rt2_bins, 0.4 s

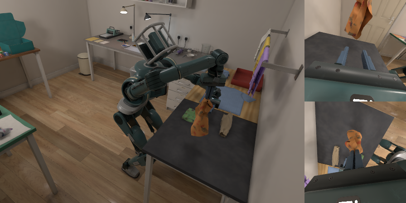R 468 -167 1119, 0 1 -100, -86 -52 0, 3. L 460 19 908, -1 -99 -17, -100 1 0, 40. Base. Camera 579 -985 1592, -38 73 -57, 86 50 6

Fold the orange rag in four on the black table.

0 129 128 128 127 127 161 243 122 121 133 128 128 128 163 128 128 128
